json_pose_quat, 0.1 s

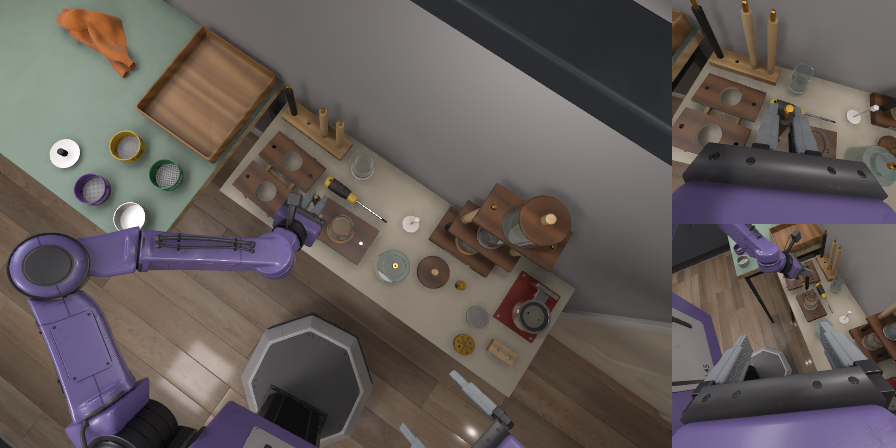R 328 -124 1214, 23 70 -67, 94 -33 -2, 94. L 567 206 939, 75 -2 -66, -4 -100 0, 19. Base. Camera 428 89 1794, 13 6 -99, 45 -89 0
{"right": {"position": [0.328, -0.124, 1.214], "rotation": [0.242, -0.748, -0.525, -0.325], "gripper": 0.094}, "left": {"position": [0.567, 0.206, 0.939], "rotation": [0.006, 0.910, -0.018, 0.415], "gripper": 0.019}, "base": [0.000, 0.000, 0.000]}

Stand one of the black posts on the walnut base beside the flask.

{"left": {"position": [0.559, 0.199, 0.917], "rotation": [0.009, 0.911, -0.021, 0.412], "gripper": 0.000}}
